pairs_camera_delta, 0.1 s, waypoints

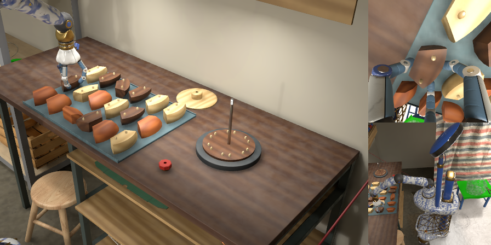R -456 -167 1854, -1 84 54, 77 35 -54, 59, tips 0 -43 146, 28 19 145, -29 20 145. Base. Camera 918, 1 -84 -54

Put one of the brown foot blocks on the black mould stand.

position x=+2 y=-39 z=-29 rotation rx=-0.5 ry=-0.2 rz=+0.3 grip=-15 thumb thumb_x=+0 thumb_y=+17 thumb_z=-4 index index_x=-8 index_y=-12 index_z=-3 middle middle_x=+10 middle_y=-16 middle_z=-5
